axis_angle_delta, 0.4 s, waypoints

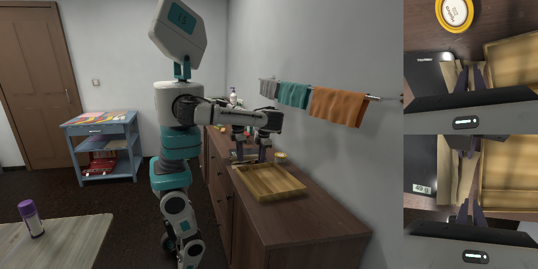R 377 -34 71, 10 -3 -99, -14 -99 2, 14. L 525 -20 21, 0 1 -100, -13 -99 -1, 15. Base. Camera -86 -929 588, 24 91 -35, 97 -26 -2

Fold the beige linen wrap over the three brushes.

right position: -0.6 2.6 -4.0; rotation: 0.83 -0.06 0.56 0.4; gripper: 1.7
left position: 0.0 0.0 0.0
base: 0.0 0.0 0.0
